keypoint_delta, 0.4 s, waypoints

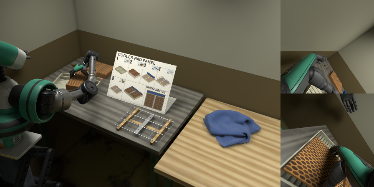R -396 999 1667, 4 98 17, -97 0 23, 96, tips 17 -25 116, 21 119 117, 4 118 119, -13 116 117, -28 109 99. L -710 814 1653, 88 12 46, 47 -13 -87, 96, tips 15 12 123, 21 -106 124, 4 -106 125, -13 -107 122, -28 -104 102. Base. Camera 1923, 0 56 83, 100 1 0

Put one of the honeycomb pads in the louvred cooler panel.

R506504494502499508503499510t493516505i500486505m500489503r501483505l500500500 L500500500
